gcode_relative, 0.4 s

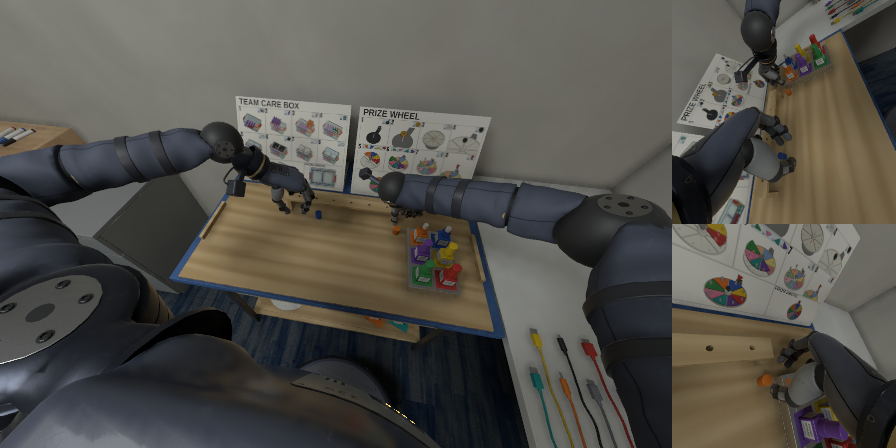R 599 16 88, -1 -4 -100, 91 -41 1, 33, tips 15 22 125, 24 71 126, 7 71 126, -10 41 66, -22 39 59. L 429 275 192, 0 0 -100, -59 81 0, 25, tips 15 -27 124, 24 -67 126, 6 -67 125, -10 -40 66, -21 -39 60. Base. Head 23 53. Camera 119 30 625, 56 24 -79, 39 -92 0

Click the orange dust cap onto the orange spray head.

T1 G91 G1 X-0.1 Y-0.2 Z-3.8 A0.0 B0.0 C0.0 S33.0
T2 G91 G1 X0.4 Y4.0 Z0.4 A0.0 B0.1 C-0.4 S25.1
